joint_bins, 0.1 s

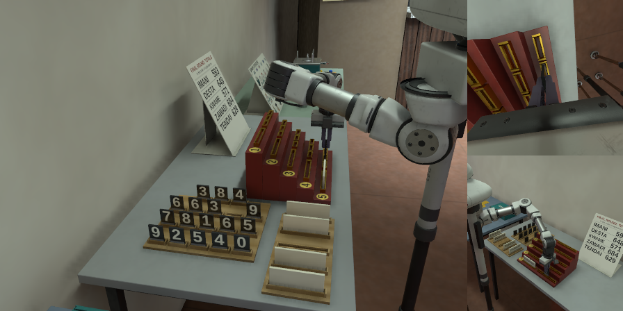R joints 33 102 104 98 80 74 -25, 334 -519 86, 1 0 -100, -97 22 -1, 5. Torso joints 631. Base. Camera 627 780 664, 3 -90 -43, -100 -1 -4

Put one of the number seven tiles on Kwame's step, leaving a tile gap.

129 127 129 128 129 127 128 1 128 128 128 128
